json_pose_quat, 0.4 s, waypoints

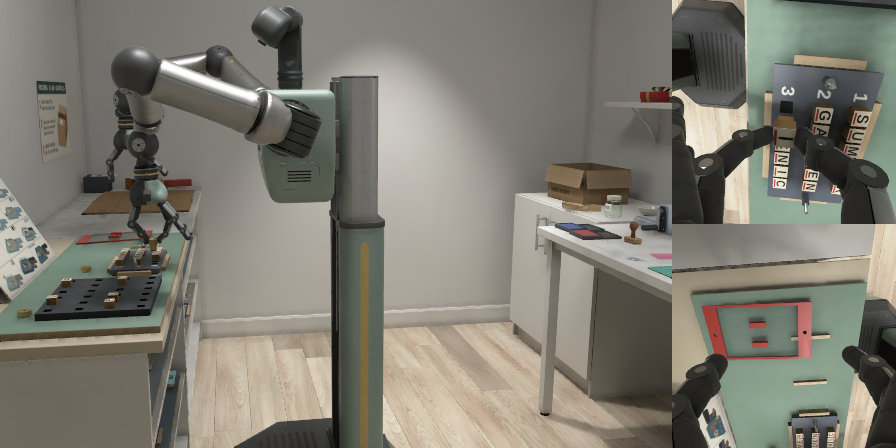R 511 -412 202, -1 -1 -100, -100 -1 1, 100, tips 0 -59 145, 23 101 130, 0 58 147, -23 102 129. L 408 32 99, -5 2 -100, 100 0 -5, 13, tips 0 16 144, 23 -87 141, 0 -15 146, -23 -87 141. Base. Camera 216 1772 454, -15 -97 -19, -99 16 0
{"right": {"position": [0.511, -0.412, 0.202], "rotation": [0.004, 0.711, -0.703, 0.000], "gripper": 0.100, "thumb": [0.000, -0.059, 0.145], "index": [0.023, 0.101, 0.130], "middle": [0.000, 0.058, 0.147], "ring": [-0.023, 0.102, 0.129]}, "left": {"position": [0.408, 0.032, 0.099], "rotation": [0.026, -0.706, -0.707, 0.012], "gripper": 0.013, "thumb": [0.000, 0.016, 0.144], "index": [0.023, -0.087, 0.141], "middle": [0.000, -0.015, 0.146], "ring": [-0.023, -0.087, 0.141]}, "base": [0.000, 0.000, 0.000]}

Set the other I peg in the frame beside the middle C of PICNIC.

{"right": {"position": [0.511, -0.411, 0.202], "thumb": [0.000, -0.060, 0.145], "index": [0.023, 0.103, 0.129], "middle": [0.000, 0.059, 0.147]}, "left": {"position": [0.407, 0.012, 0.071], "rotation": [0.023, -0.706, -0.707, 0.013], "gripper": 0.000, "thumb": [0.000, 0.003, 0.138], "middle": [0.000, 0.007, 0.135], "ring": [-0.023, -0.087, 0.142]}, "base": [0.000, 0.000, -0.001]}
